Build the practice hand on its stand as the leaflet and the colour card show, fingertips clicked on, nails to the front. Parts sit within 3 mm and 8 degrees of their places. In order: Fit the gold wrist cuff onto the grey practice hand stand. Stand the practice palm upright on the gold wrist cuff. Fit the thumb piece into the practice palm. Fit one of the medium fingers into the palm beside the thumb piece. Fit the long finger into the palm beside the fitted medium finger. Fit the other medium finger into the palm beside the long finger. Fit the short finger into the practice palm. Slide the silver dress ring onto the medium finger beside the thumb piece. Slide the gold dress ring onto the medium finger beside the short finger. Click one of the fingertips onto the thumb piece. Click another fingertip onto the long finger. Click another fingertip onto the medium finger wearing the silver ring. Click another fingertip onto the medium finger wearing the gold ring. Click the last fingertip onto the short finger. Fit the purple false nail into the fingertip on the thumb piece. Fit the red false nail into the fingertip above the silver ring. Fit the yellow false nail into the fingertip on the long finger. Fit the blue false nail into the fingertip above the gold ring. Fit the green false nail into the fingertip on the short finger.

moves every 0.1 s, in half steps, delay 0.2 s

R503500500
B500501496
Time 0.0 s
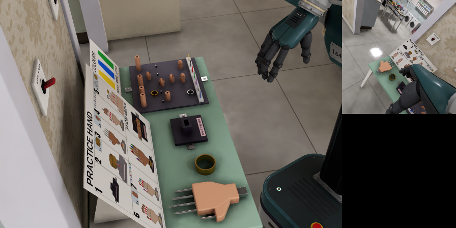C544 R563648439500600499414500449096t515488623i521606624m504606625r487607622l472604602e536604518

B501505486
B502511471
B504517457
B505521444
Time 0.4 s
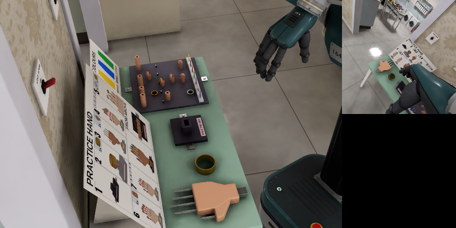C544 R562648440501600499413500451096t515488623i521606624m504606625r487607622l472604602e536604519

B506524434
B507527427
B508528423
B508529422
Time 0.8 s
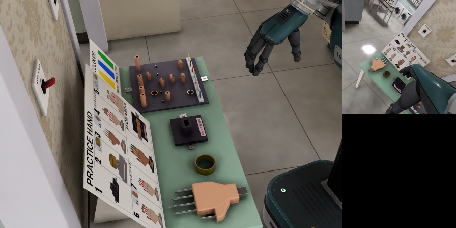C544 R556648444500600499406500466096t515488623i521606624m504606625r487607622l472604602e543604526

B507528424
B506526429
B506523437
B505519447
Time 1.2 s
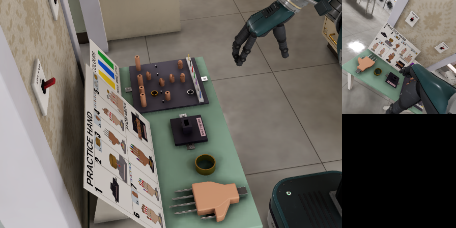C544 R550648452500600499401500488096t515488623i521606624m504606625r487607622l472604602e554604535

B504515459
B502510473
B501505488
hold
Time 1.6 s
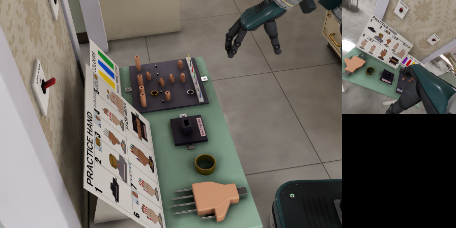C544 R546648457500600499400500501096t515488623i521606624m504606625r487607622l472604602e564604540

hold
hold
hold
hold
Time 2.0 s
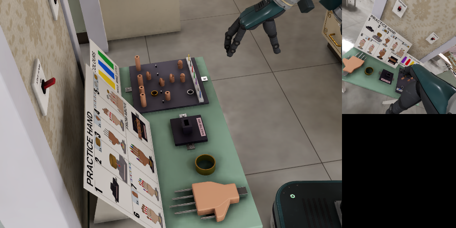C544 R546648458500600499400500503096t515488623i521606624m504606625r487607622l472604602e565604540

hold
Ri501500500r500494501l500499500
Ri502500500m501500500r500467498l502482507
Rm502500500r502438474l505451500
Rm502500500r502445453l507438474
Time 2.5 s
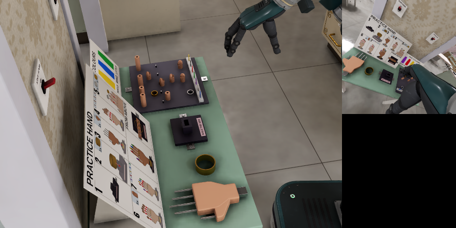C544 R546648458500600499400500503096t515488623i521606624m504606625r487605622l472604602e565604540

Ri501500500r503470452l505457455
Rl503484459
Rl500499480
hold
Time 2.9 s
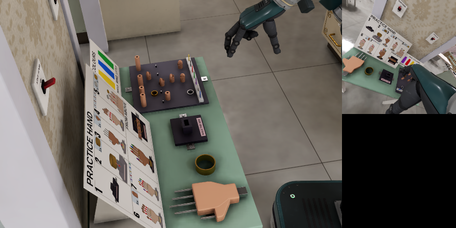C544 R546648458500600499400500503096t515488623i523606624m506606625r490541579l478539581e565604540

Rr500500498l501500498
R503502494497500497500l501501499
R506508489493500493500r500500498
R509514481488500487500r500500498
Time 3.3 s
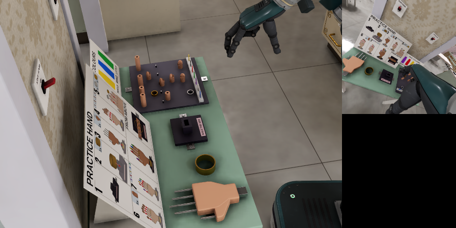C544 R546648458500600499400500503096t515488623i524605624m506606625r490540569l478538561e565604540

R514520471482500481500e490516504
R518524464476502473500e488520505
R523524457470504468500e486528508
R526524449463506460500e480538508
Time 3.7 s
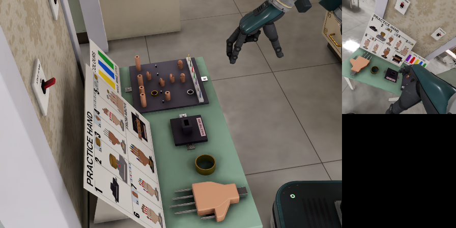C544 R548651455509599491400509503096t515488623i524605624m506606625r490540567l479539560e563607540

R531520442458508454500e478544509
R532512435454512447500e477548510
R531502431452518441500e477554510
R526488427448522434500e477560510
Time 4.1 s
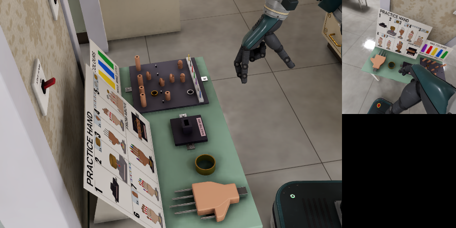C544 R554655444534588467407536501096t515488623i524605624m506606625r490540567l479539560e559613542

R517476430444526427500e478568515
R503462432441534421500e480572513
R481452438443540414500e482576513
R456444446442544407500e485582514
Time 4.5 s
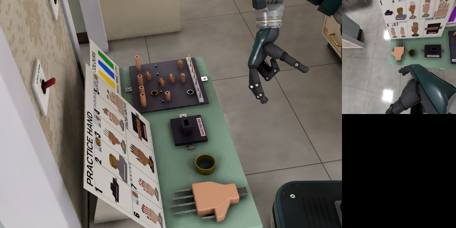C544 R560652428558548434432573492096t515488623i524605624m506606625r490540567l479539560e555624543

R427444459442548401500e488588514
R395452474443554397500e492586512
R370468492445558393500e497590511
R360490504448558390500e500586508
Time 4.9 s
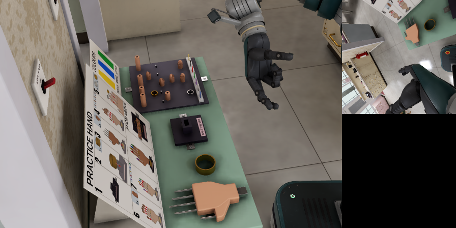C544 R551639417543480412482594470096t515488623i524605624m506606625r490540567l479539560e551640545

R368510510452554389500
R391526502456548391500
R426532487461538392500
R460542471465530394500
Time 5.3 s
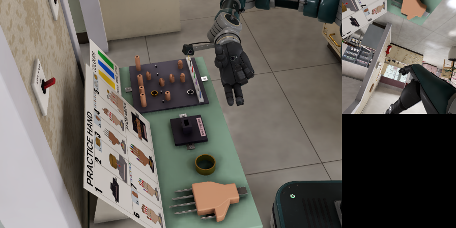C544 R521634418476440424530570436096t515488623i524605624m506606625r490540567l479539560e551656546

R484552465469526395500
R497562464472526398500
R498572474475530398500e489532450
R491576487476534400500e492526456
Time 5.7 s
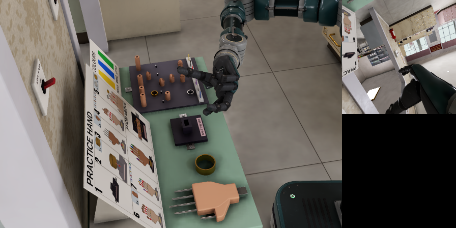C544 R507643415422465449547519414096t515488623i524605624m506606625r490540567l479539560e548663539

R483576502474540401500e495526462
R478578515473544405500e496526463
R478574523473548408500e498526469
R485572528475550411500e500526470
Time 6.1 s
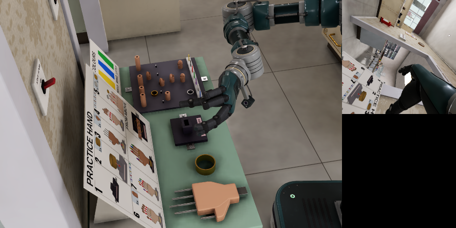C544 R504658412406514468529479407096t515488623i524605624m506606625r490540567l479539560e546670530

R496570528478550417500e501526469
R506566527480548426500e503524473
R513560526484546433500e503522473
R522552524490542439500e502520476
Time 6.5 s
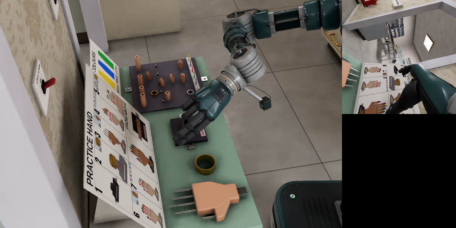C544 R501678419431572491468459414096t515488623i524605624m506606625r490540567l479539560e546675523

R527546521492538444500e502518476
R528538518495534453500e504516480
R528532515496530460500e504514483
R525524512499526466500e502510485
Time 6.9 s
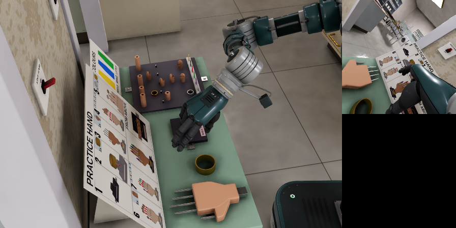C544 R506690425468595498429475434096t515488623i524605624m506606625r490540567l479539560e547680519

R522520509500520473500e502510487
R517514506501516480500e500506492
R513508505501510486500
R507502502
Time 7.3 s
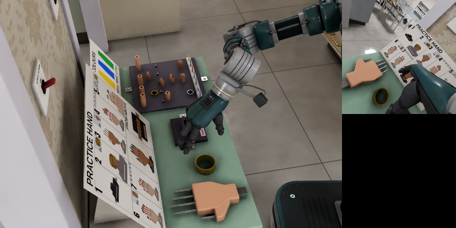C544 R512696428493600499414494449096t515488623i524605624m506606625r490540567l479539560e548682516

hold
R501500499
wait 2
R501500499500502500500
R501502499t500502500i500496501m500498500
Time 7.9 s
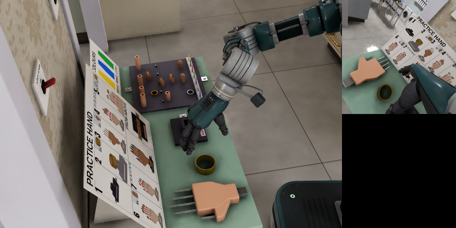C544 R514698429499600500412499453096t515488623i524605624m506606625r490540567l479539560e548683515

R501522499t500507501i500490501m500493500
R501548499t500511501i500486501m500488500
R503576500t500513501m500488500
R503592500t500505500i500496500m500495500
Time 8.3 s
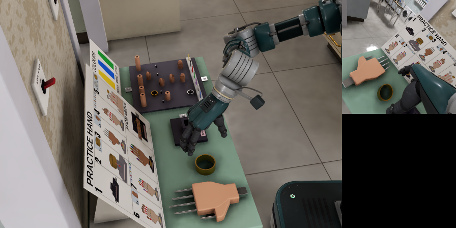C544 R513701429499600500412499453092t515492624i524598626m506602625r490540567l479539560e548684515

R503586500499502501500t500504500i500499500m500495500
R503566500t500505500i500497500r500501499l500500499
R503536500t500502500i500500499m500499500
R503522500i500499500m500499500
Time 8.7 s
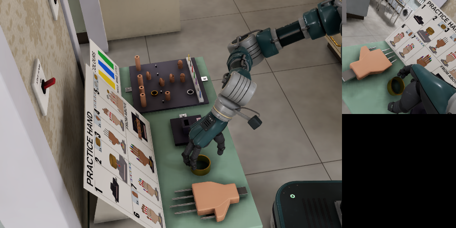C544 R513716429499600499411499454076t515501624i524591626m506593625r490540567l479539560e553693518

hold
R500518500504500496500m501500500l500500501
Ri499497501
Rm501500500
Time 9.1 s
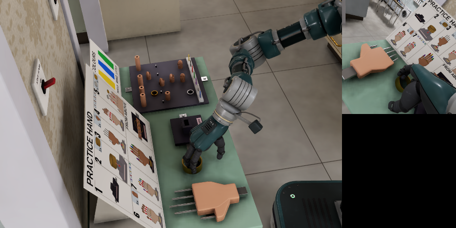C544 R513721429498600499411498454072t515504624i524591625m506590625r490540566l479539559e554695519

R504494499
R504478499
R501456499
R486440497e479462492
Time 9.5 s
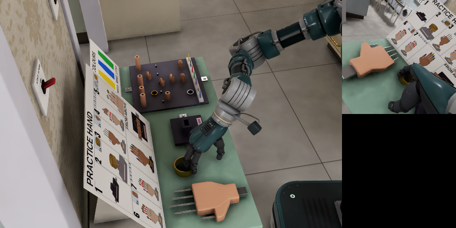C544 R513721429499600499411499454072t515503624i524590626m506591625r490541566l478539560e554695518

R468434494m500499500
R444456495i500501499
R430490491501498499500
R439520493i500501500
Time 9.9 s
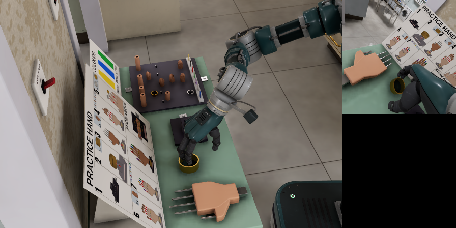C544 R509709428499600499411498454072t515503624i523589626m507590625r490541566l478539560e550689517

R468532494
R490526498
hold
hold
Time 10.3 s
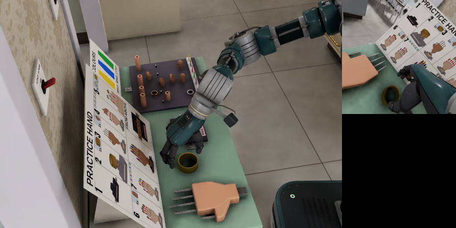C544 R499712428500600500412500453072t515503624i523591625m507590625r490541566l478539560e549686513

hold
hold
hold
R503500497
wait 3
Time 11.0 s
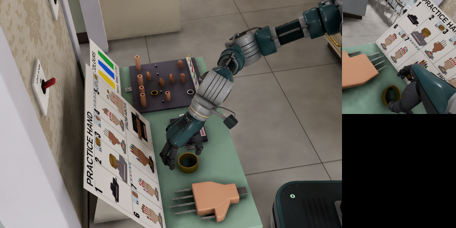C544 R498713428499600500412499453072t515503624i523591626m507590625r490541566l478539560e550687514

R514510512
R522522524497500500500
R520534522
R509536510
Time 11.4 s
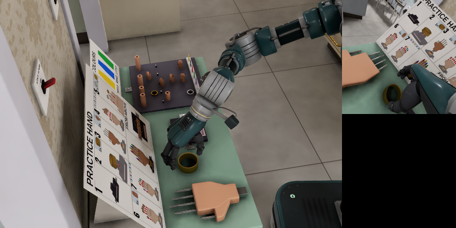C544 R500715429499600500412499453072t515503624i523591626m507590625r490541566l478539560e550688514

R504526499
hold
hold
hold
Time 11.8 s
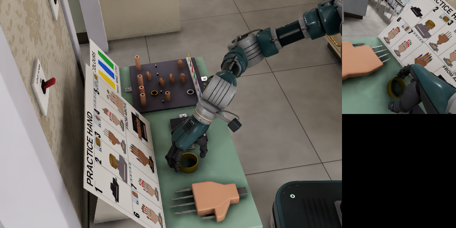C544 R502721431499600499412499453072t515503624i523591626m507590625r490541566l478539560e553692518

hold
R501500499t500503500i500498500m500497500
Rt500505500i500496500m500495500
Rt500505500m500495500
Rt500505500i500496500m500495500
Rt500505500i500496500m500495500
Rt500505500i500496500m500495500
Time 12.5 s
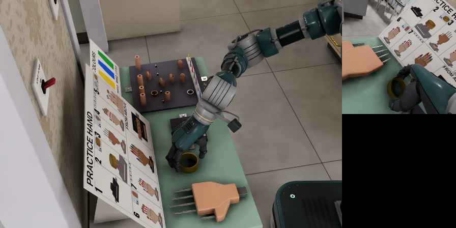C544 R502721431499600499412499453066t515507624i523588626m507587625r490541566l478539560e553693518

Rt500504500i500496500m500495500
Rt500499500i500496500m500499500
Ri500495500
Ri500495500
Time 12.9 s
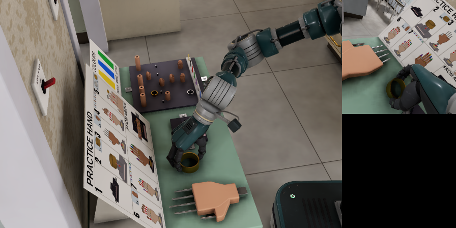C544 R502721431499600499412499453056t515512624i523583626m507581625r490541566l478539560e553693518

Ri500495500
Rt500505500i500499500m500498500
Rt500511499i500498499m500495499r500500498l501500498
Rt501517499i500495499m500493499r500500497
